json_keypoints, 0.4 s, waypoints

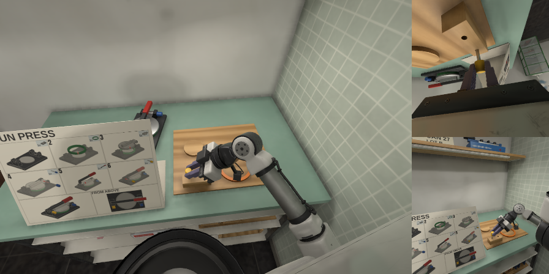R 554 -85 86, 31 65 -69, -90 44 0, 20. Base. Camera 244 -27 609, 62 -23 -75, -35 -94 0
{"arm": {"points": [515.8, -162.8, 169.1, 571.8, -94.1, 85.6, 535.5, -76.3, 85.8]}, "base": [0.0, 0.0, 0.000]}

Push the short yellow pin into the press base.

{"arm": {"points": [516.9, -163.1, 208.0, 563.8, -89.8, 124.7, 545.9, -81.0, 124.7]}}
